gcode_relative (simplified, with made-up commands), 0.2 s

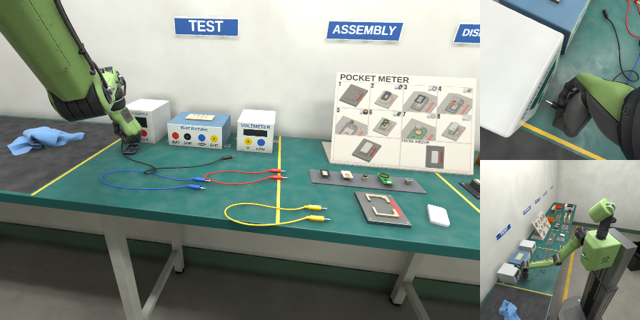R 583 -267 25, 45 35 -82, -43 -72 -54, 0, tips 19 35 106, 22 55 107, 6 45 62, -10 43 56. Base. Camera -341 -323 367, 83 -34 -44, -37 -93 3

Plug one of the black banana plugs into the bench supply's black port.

G91 G1 X6.0 Y-3.4 Z0.3 A-0.4 B-0.3 C0.0 S0.0
